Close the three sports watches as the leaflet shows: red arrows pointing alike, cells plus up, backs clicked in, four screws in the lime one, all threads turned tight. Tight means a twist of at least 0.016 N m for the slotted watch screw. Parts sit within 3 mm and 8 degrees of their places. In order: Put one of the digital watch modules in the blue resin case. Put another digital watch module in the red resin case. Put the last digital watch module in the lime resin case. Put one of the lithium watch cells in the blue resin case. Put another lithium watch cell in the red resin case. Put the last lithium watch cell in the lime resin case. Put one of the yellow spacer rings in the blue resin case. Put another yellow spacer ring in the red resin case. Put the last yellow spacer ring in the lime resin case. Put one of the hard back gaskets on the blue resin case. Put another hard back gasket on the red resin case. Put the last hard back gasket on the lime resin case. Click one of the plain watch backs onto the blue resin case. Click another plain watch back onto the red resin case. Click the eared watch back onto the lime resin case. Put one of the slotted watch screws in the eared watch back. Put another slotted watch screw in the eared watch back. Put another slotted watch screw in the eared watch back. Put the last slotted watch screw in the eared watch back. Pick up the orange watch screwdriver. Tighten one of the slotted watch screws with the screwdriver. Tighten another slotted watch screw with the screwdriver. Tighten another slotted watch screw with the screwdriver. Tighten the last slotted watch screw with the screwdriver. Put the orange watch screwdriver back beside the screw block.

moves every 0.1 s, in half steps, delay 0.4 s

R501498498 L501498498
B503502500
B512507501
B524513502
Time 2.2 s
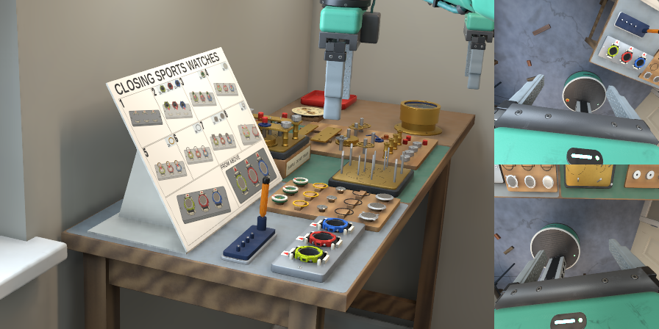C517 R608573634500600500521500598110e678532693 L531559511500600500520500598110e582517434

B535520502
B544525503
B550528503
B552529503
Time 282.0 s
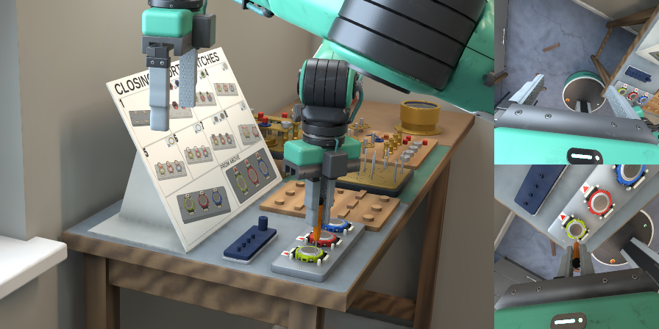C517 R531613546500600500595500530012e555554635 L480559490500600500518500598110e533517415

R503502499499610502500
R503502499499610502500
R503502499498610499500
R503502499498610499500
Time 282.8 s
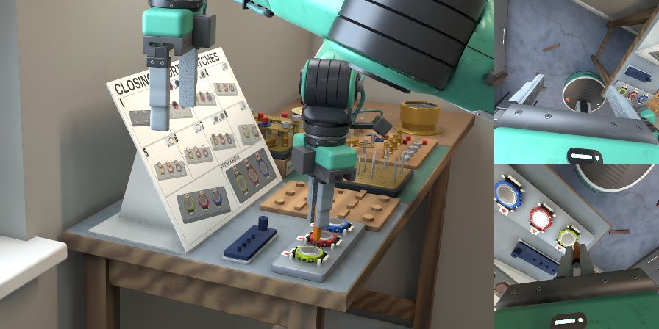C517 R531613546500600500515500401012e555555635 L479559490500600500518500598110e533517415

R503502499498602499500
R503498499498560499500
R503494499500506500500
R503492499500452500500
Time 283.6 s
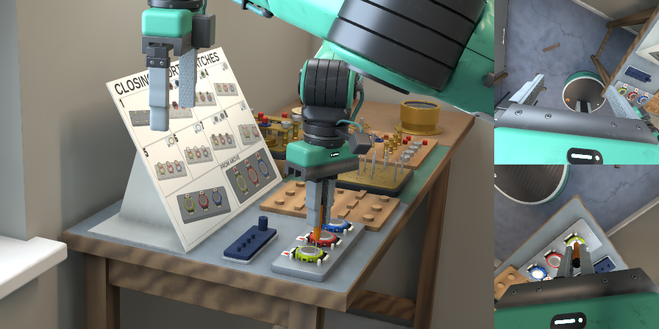C517 R531612546500600500431500427012e555555635 L479559490500600500518500598110e533517415

R502498501500394500500
R502498501502394501500
R502498501502394501500e499498502
R502498501500394500500
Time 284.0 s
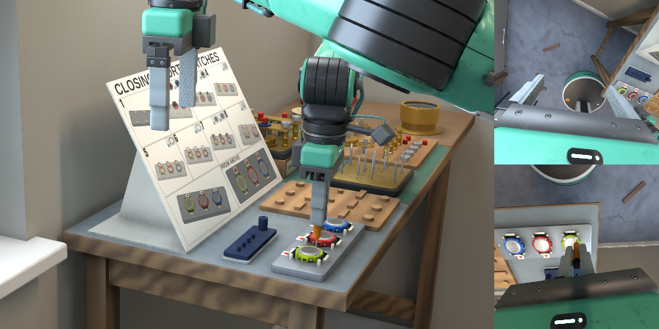C517 R531612546500600500502500400012e555555635 L479559490500600500518500598110e533517415

R502498501500394500500
R502500501500392500500
R502500501500392500500e501494498
R502498501500394500500
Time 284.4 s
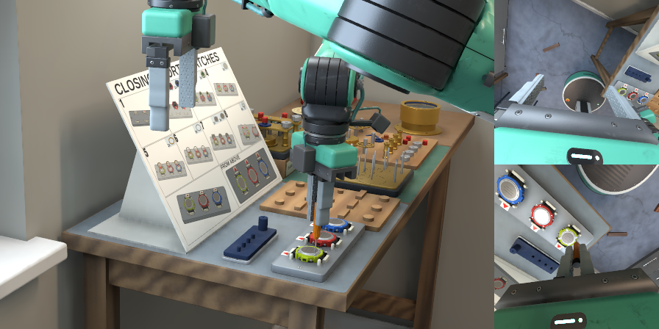C517 R531612546499600501566501425012e555554635 L479559490500600500518500598110e533517415

R502498501500394500500
R502498501500394500500
R502498501500400500500
R502498501500438500500
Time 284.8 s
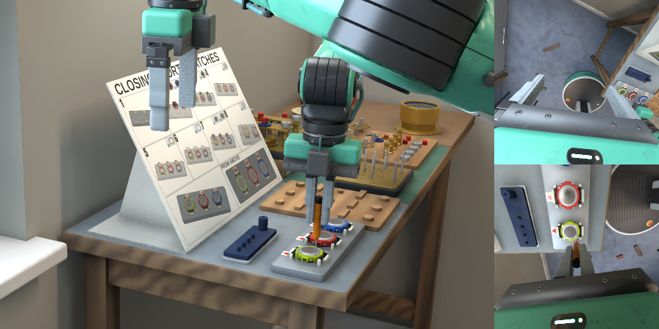C517 R530612546500600500600500495012e555554635 L479559490500600500518500598110e533517415

R503498499500478500500
R503498499500496500500
hold
hold
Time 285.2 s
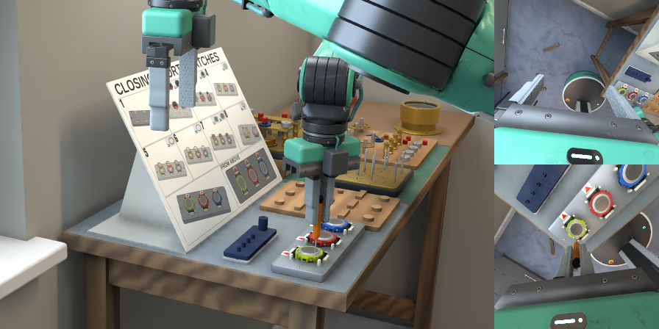C517 R530612546500600500576500565012e555554635 L479559490500600500518500598110e533517415

R502502501
R502506501
R503504502
R507502505
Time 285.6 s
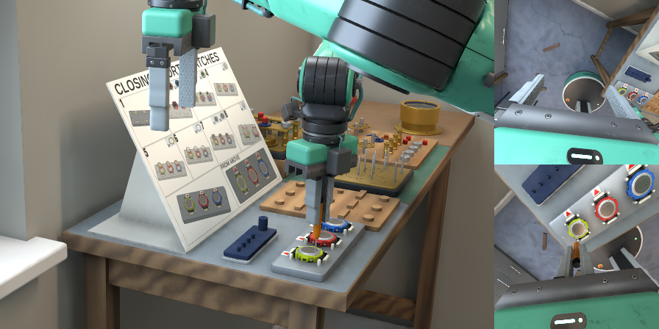C517 R530612546500600500575500566012e555554635 L479559490500600500518500598110e533517415

R505502503
R502502501
hold
hold
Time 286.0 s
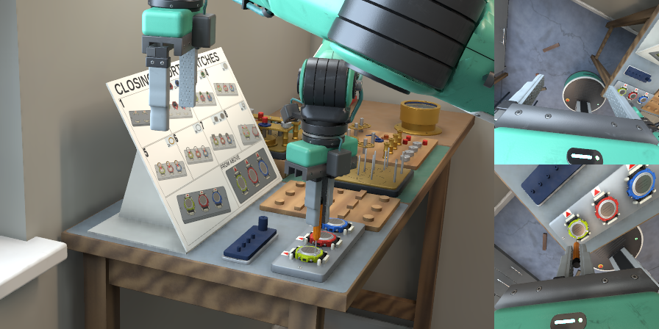C517 R531613547500600500575501566012e556555636 L479559490500600500518500598110e533517415

R503502499502544501500
R503502499500590500500
R503502499500608500500e498500499
R504502501500608500500
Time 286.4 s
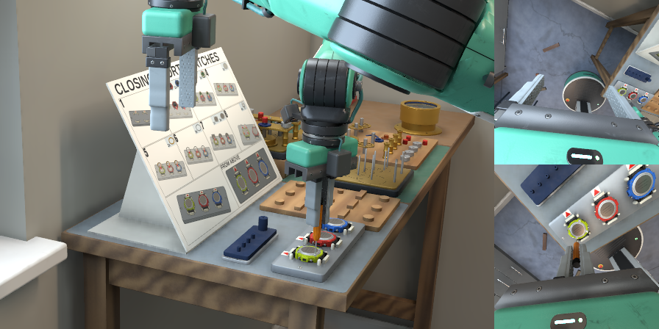C517 R531613547500600500577500563012e555555636 L480559490500600500518500598110e533517415

R504502501500608500500
R504502501500610500500
R504502501500612500500
R503502499500610500500e498500499
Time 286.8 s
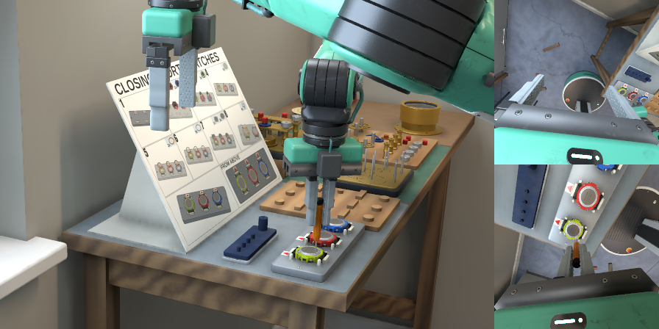C517 R531613546500600500600501490012e555555635 L479559490500600500518500598110e533517415

R503502499498608499500
R503502499498610499500
R503502499500612500500
R503502499500610500500
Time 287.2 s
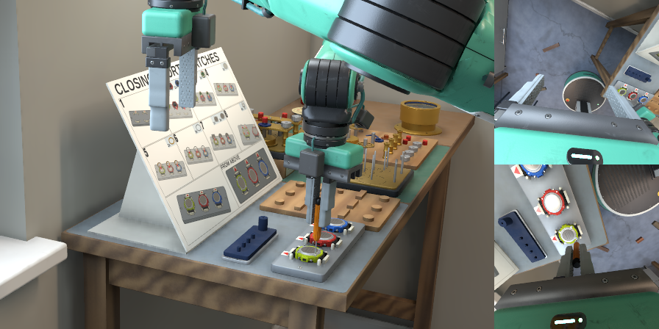C517 R531613546500600500562501421012e555555635 L480559490500600500518500598110e533517415

R503502499500610500500
R503502499500610500500e498500499
R503502499498610499500
R503502499498602499500
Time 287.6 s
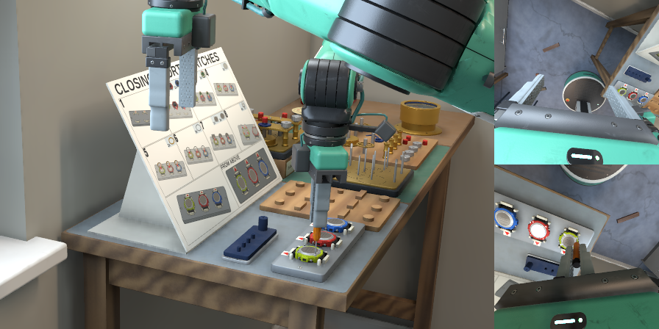C517 R531613546500600500495500400012e555556635 L480559490500600500518500598110e533517415

R503498499500560500500
R503494499500506500500
R503492499500452500500
R502494501500414500500
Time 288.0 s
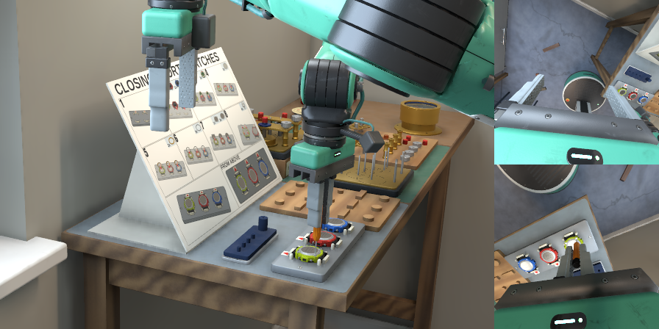C517 R531613546500600500425500433012e555556635 L479559490500600500518500598110e533518415

R502498501500398500500
R503500502500394500500
R503498502499392502500e502494501
R502498501499394502500
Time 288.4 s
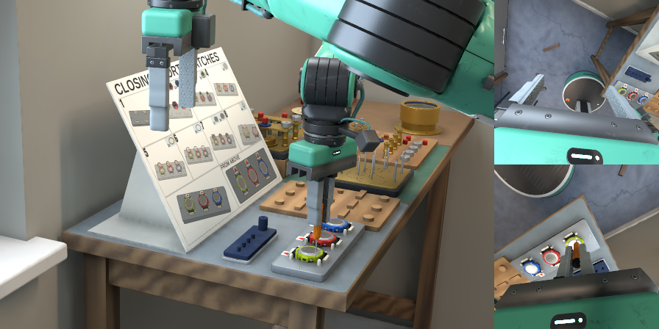C517 R531612546500600500454500411012e555556635 L480559490500600500518500598110e533518415

R502498501500394500500
R503500499502392501500
R502498501502394501500
R502498501500394500500
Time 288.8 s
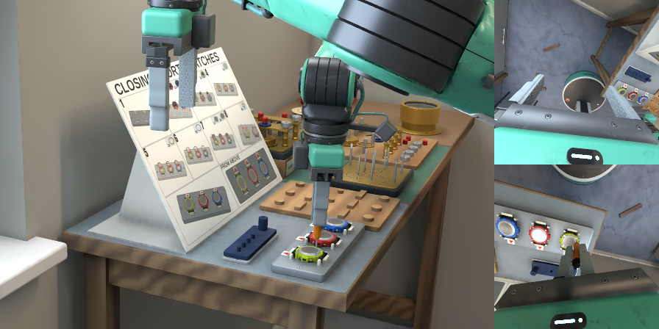C517 R531612546500600500531500405012e555555635 L480559490500600500518500598110e533517415

R502498501500394500500
R502498501500392500500e498496499
R500498500500392500500
R500498500500394500500
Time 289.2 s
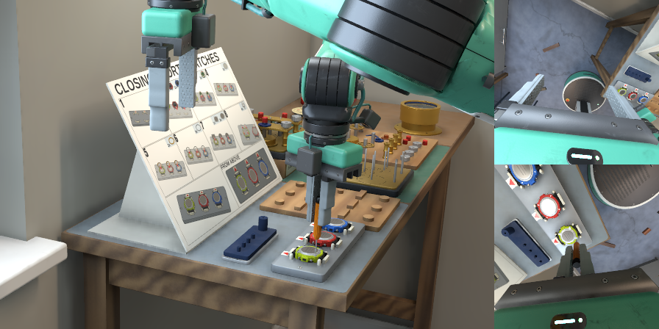C517 R531612546500600500590500456012e555555635 L479559490500600500518500598110e533517415

R502500501500394500500
R502498501500400500500
R503498499500438500500
R503498499500476500500
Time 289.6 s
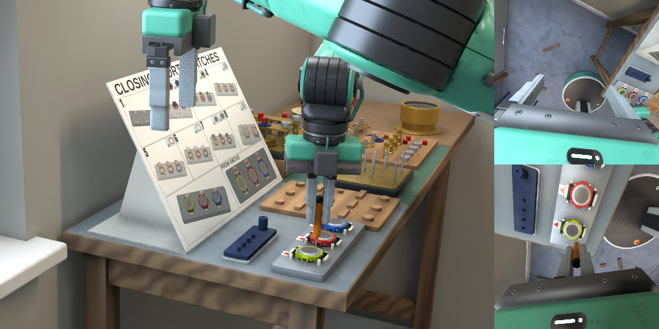C517 R531612546500600500594500534012e555555635 L479559490500600500518500598110e533517415

hold
hold
R500502500
R502504501
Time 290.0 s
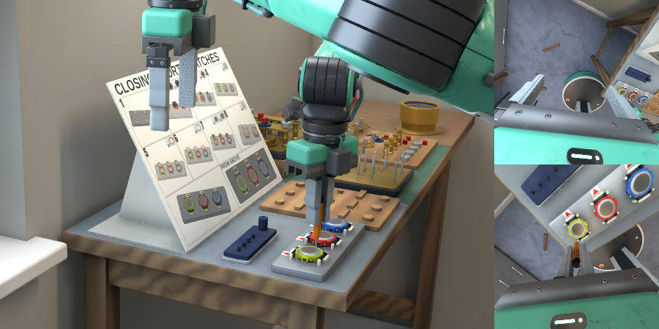C517 R531612546500600500575500566012e555555635 L479559490500600500518500598110e533517415

R505504503
R507502505
R503502502
R502502501
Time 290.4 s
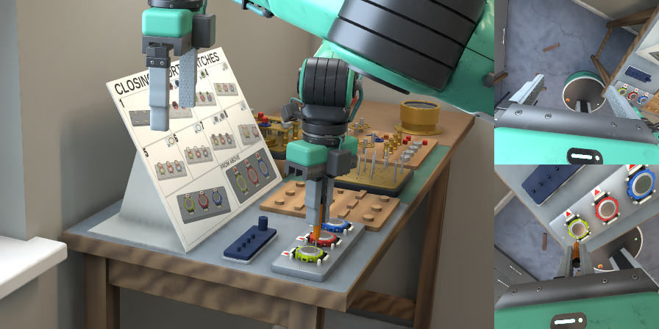C517 R530613546500600500575500566012e555555635 L479559490500600500518500598110e533517415

R500502500
hold
hold
R502502501500546500500e498494499
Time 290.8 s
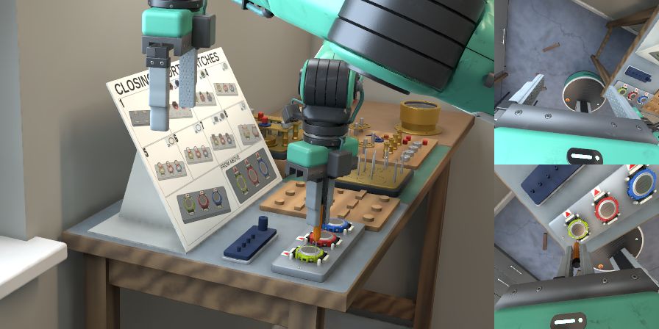C517 R531613546500600500575500566012e555556636 L480559490500600500518500598110e533517415

R502502501500590500500
R502502501502608501500
R504502501501610503500
R504502501499610502500
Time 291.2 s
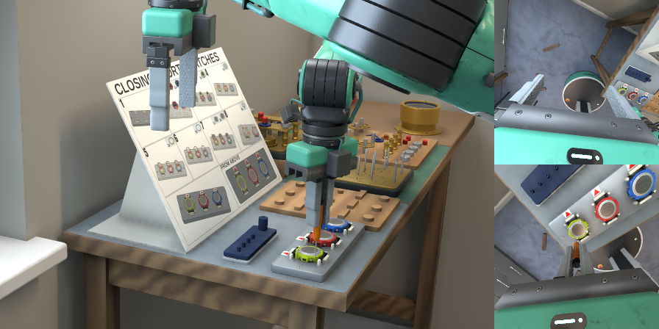C517 R531613546500600500588500548012e555555635 L479559490500600500518500598110e533517415

R502502501498610499500
R503502499498610499500
R503502499500610500500
R503502499500610500500e498500496
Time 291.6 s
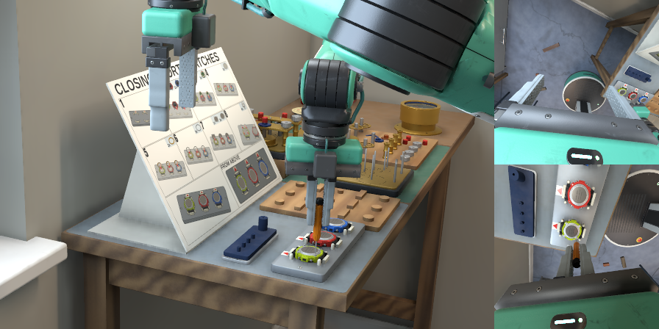C517 R531613546499600500598501480012e555555635 L479559490500600500518500598110e533517415

R503502499500610500500
R503502499500610500500
R503502499500610500500
R503502499500610500500
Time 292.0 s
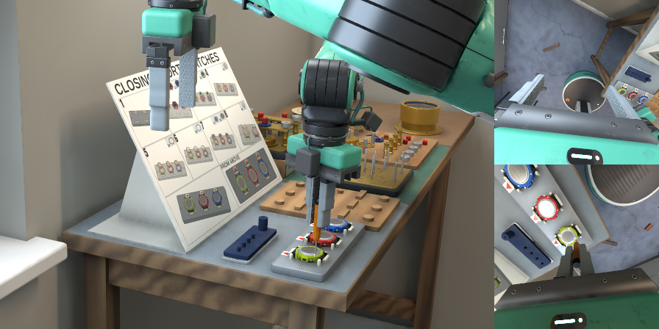C517 R531613546500600500553500415012e555556635 L480559490500600500518500598110e533517415

R503502499498610499500
R503502499498610499500e499504497
R503502499500602500500 Le493508503
R503498499500560500500
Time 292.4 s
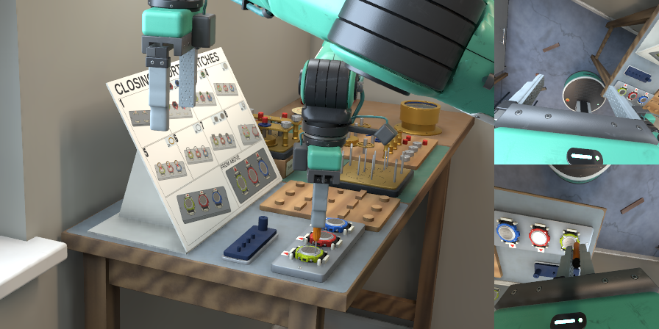C517 R531613546499600501475500403012e555557635 L479559490500600500518500598110e533517415

R503494499500506500500
R502492501500452500500
R502494501500412500500
R503498502500396500500
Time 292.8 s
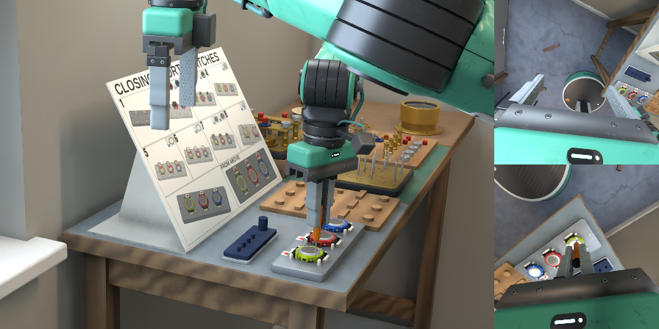C517 R531613546500600500421500439012e555557635 L480559490500600500518500598110e532518415

R503500502500394500500
R502498501500394500500e500496500
R502498501500394500500
R503498499499394502500
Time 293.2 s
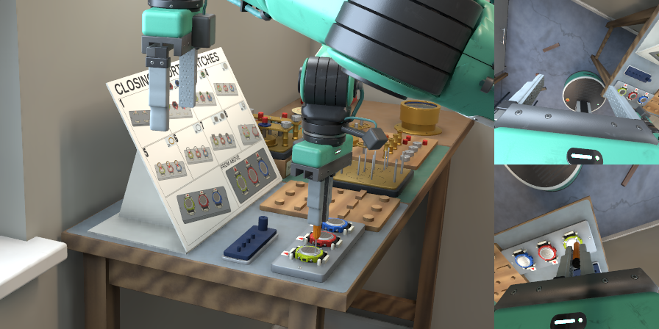C517 R531612546500600500463500407012e555557635 L480559490500600500518500598110e532518415

R502500501499394502500
R502498501500394500500
R502498501502394501500e498494496
R502498501502394501500
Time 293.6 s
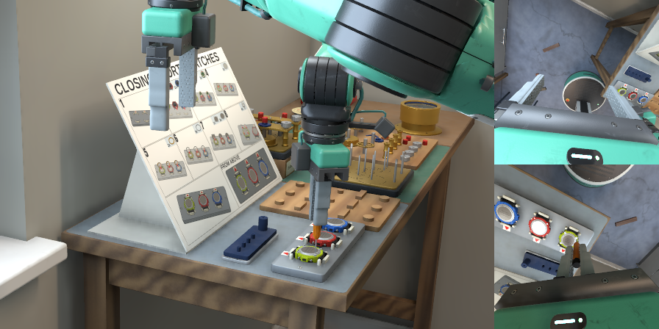C517 R531612546500600500549500413012e555556635 L479559490500600500518500598110e532518414

R502498501500392500500
R500498500500392500500
R500498500500394500500
R502498501500394500500
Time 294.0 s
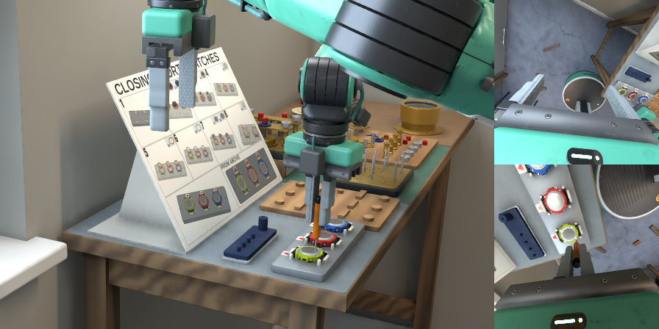C517 R531613546499600501594501465012e555555635 L479559490500600500518500598110e532518415

R502498501500402500500
R502498501500438500500
R503498499500478500500e498492499
R503498499500496500500
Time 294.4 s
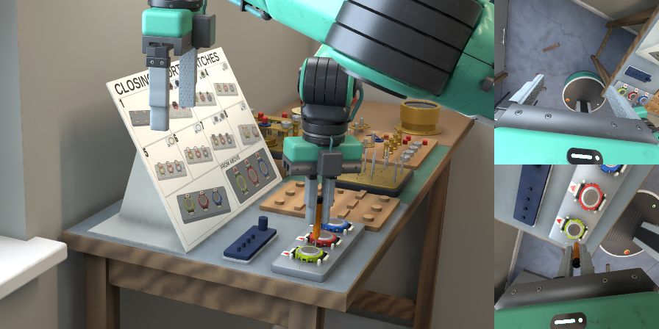C517 R530612546500600500590500543012e555556635 L479559490500600500518500598110e532518415

hold
R502500501
R502502501
R502504501
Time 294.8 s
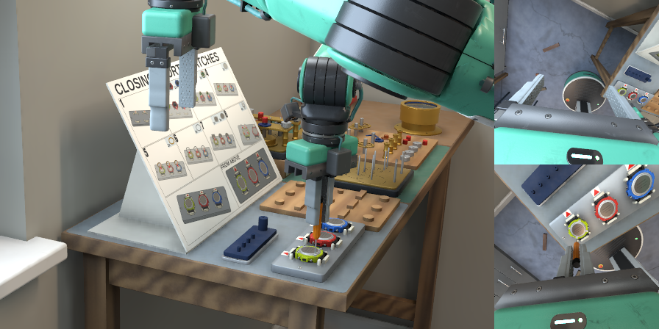C517 R530612546500600500575500566012e555555635 L479559490500600500518500598110e532518415

R503504502
R505502503
R503502502
R500502500
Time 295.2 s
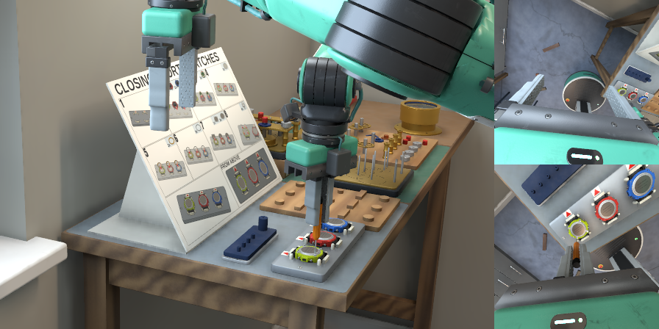C517 R530613546500600500575500566012e555555635 L479559490500600500518500598110e532518415

hold
hold
hold
R503502499499542502500
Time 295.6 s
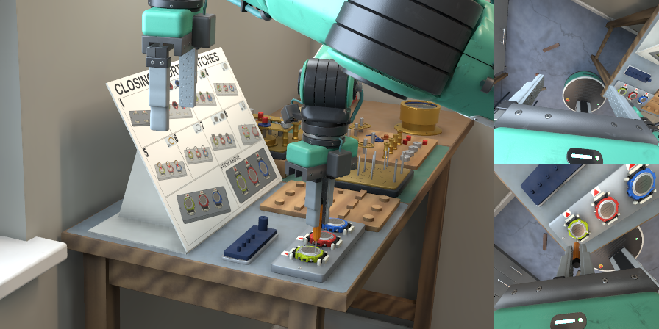C517 R530613547500600500575500566012e555555635 L480559490500600500518500598110e532518415

R503502499499584502500
R503502499500600500500
R503502499500602500500
R503502499500604500500
R503502499499604502500
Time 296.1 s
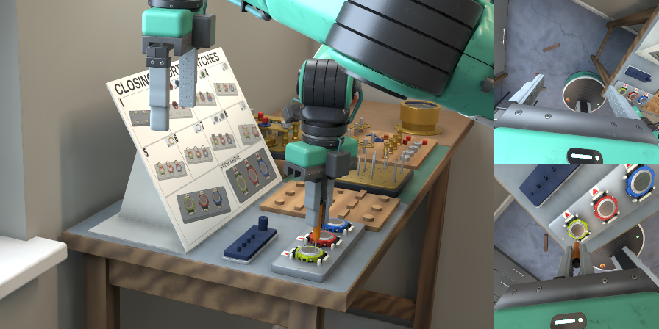C517 R530613546500600500587500549012e555556635 L480559490500600500518500598110e532518415

R503502499499604502500e500504500
R503502499497598501500
R503502499498574499500
R503502499500550500500
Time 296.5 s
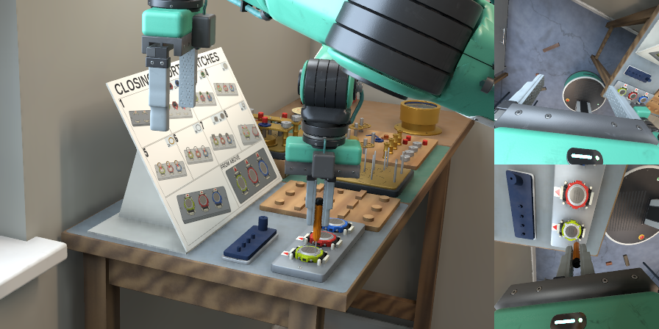C517 R531613546500600501594501467012e555557635 L480559490500600500518500598110e532518415

R503502499500538500500
R503502499500536500500
R503502499500534500500
R503502499499538502500
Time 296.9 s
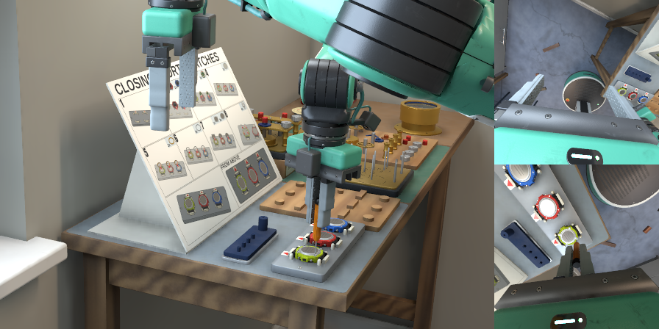C517 R531613546500600500565500424012e555557635 L480559490500600500518500598110e532518415

R503502499499562502500e500498500
R503502499498588499500
R503502499498602499500
R503502499500604500500
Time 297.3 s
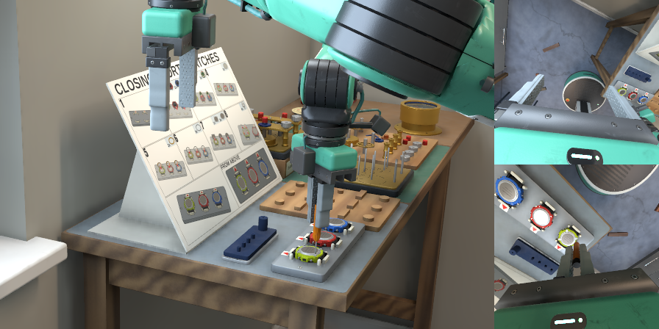C517 R531613546499600501539501408012e555557635 L480559490500600500518500598110e532518415

R503502499500602500500
R503502499500598500500
R503502499498566499500
R503502499498532499500
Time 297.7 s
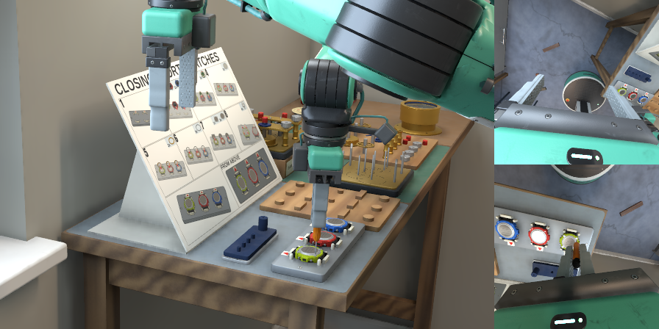C517 R531613546500600500480500402012e555558635 L479559490500600500518500598110e532518415

R503502499500516500500
R503502499500512500500
R503502499500508500500
R502502501500506500500
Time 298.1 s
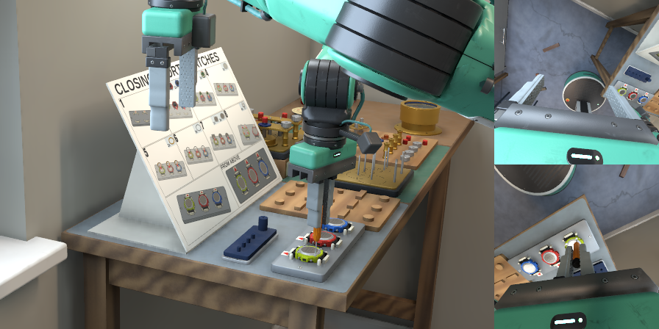C517 R531613546500600500430500428012e555559635 L480559490500600500518500598110e532518415

R502502501500506500500
hold
R503502499500504500500
R503502499500504500500
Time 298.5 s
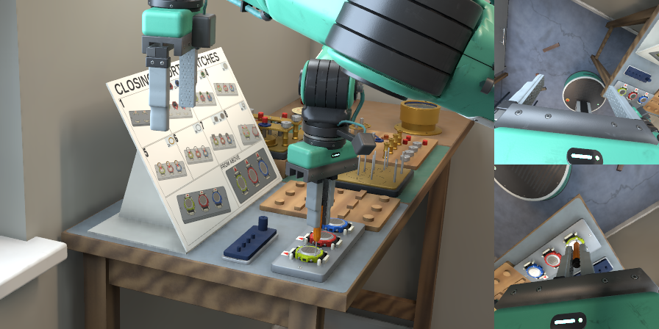C517 R531613546500600501425500434012e555559635 L480559490500600500518500598110e532518415

R502502501500508500500
R502502501500510500500
R502502501500508500500
R502502501500506500500
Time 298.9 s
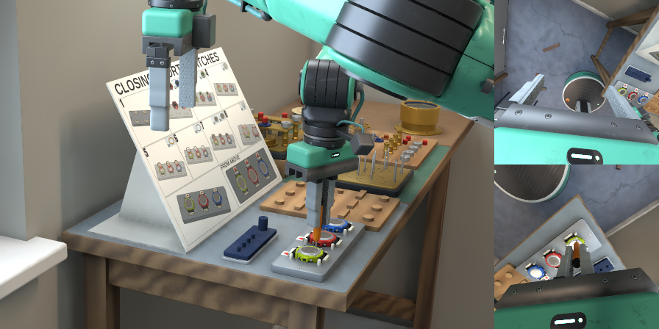C517 R531613546500600501423500437012e555559635 L479559490500600500518500598110e532518415

R502502501500504500500
R503502499500504500500
R503502499500506500500
hold
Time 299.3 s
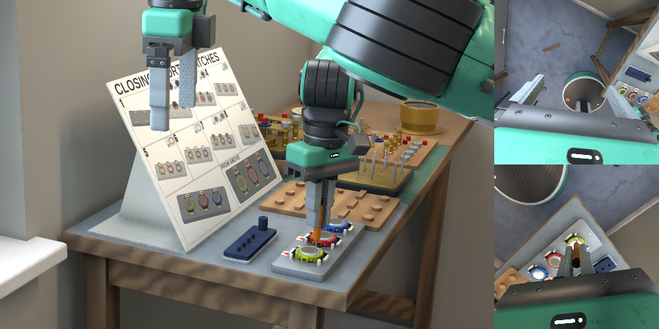C517 R531613546500600501419500441012e555559635 L480559490500600500518500598110e532518415

R502502501499504502500
R502502501499504502500
R502502501500504500500
R502502501500504500500
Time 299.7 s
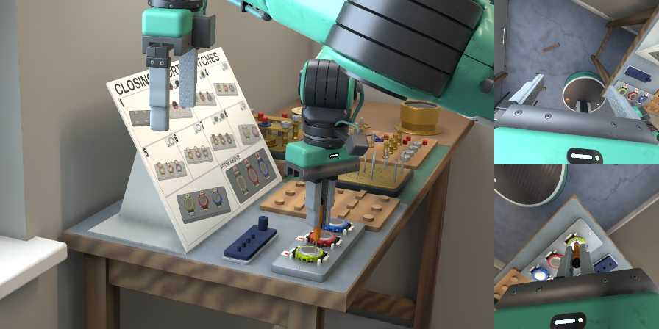C517 R531613546500600501417500444012e555559635 L479559490500600500518500598110e532518415

R503502499500504500500e501496503
R503502499500504500500
R502498501500500500500
hold
